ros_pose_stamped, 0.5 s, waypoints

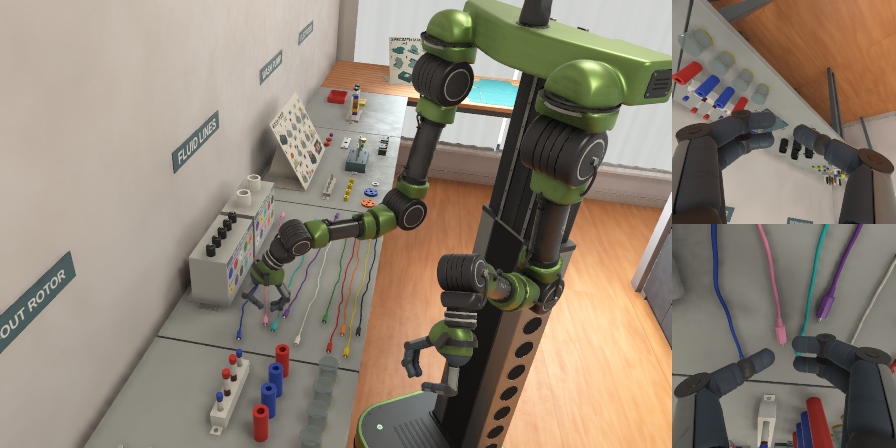R 560 -167 898, 5 11 -99, -94 33 -1, 17, tips 0 -18 129, 12 16 130, -12 16 130. L 398 337 1088, 47 -6 -88, -16 97 -15, 17, tips 0 18 129, 12 -16 130, -12 -16 130. Base. Camera 865 930 1895, -35 -77 -53, -93 37 7
right_pose: {position: {x: 0.5603, y: -0.1673, z: 0.8983}, orientation: {x: -0.579, y: 0.813, z: 0.030, w: 0.052}}
right_gripper: {position: 0.0167}
right_thumb: {thumb_x: 0.0000, thumb_y: -0.0177, thumb_z: 0.1292}
right_index: {index_x: 0.0115, index_y: 0.0160, index_z: 0.1303}
right_middle: {middle_x: -0.0115, middle_y: 0.0160, middle_z: 0.1303}
left_pose: {position: {x: 0.3984, y: 0.3375, z: 1.0879}, orientation: {x: -0.098, y: 0.965, z: -0.055, w: 0.238}}
left_gripper: {position: 0.0172}
left_thumb: {thumb_x: 0.0000, thumb_y: 0.0179, thumb_z: 0.1293}
left_index: {index_x: 0.0115, index_y: -0.0165, index_z: 0.1301}
left_middle: {middle_x: -0.0115, middle_y: -0.0165, middle_z: 0.1301}
base: {forward: 0.0000, left: 0.0000, turn_left: 0.000}

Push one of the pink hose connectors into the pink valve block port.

right_pose: {position: {x: 0.5611, y: -0.1671, z: 0.8930}, orientation: {x: -0.584, y: 0.810, z: 0.031, w: 0.049}}
right_gripper: {position: 0.0170}
right_thumb: {thumb_x: 0.0000, thumb_y: -0.0178, thumb_z: 0.1288}
right_index: {index_x: 0.0115, index_y: 0.0167, index_z: 0.1302}
right_middle: {middle_x: -0.0115, middle_y: 0.0167, middle_z: 0.1302}
left_pose: {position: {x: 0.3983, y: 0.3375, z: 1.0879}, orientation: {x: -0.098, y: 0.965, z: -0.055, w: 0.238}}
left_gripper: {position: 0.0176}
left_thumb: {thumb_x: 0.0000, thumb_y: 0.0179, thumb_z: 0.1291}
left_index: {index_x: 0.0115, index_y: -0.0168, index_z: 0.1303}
left_middle: {middle_x: -0.0115, middle_y: -0.0168, middle_z: 0.1303}
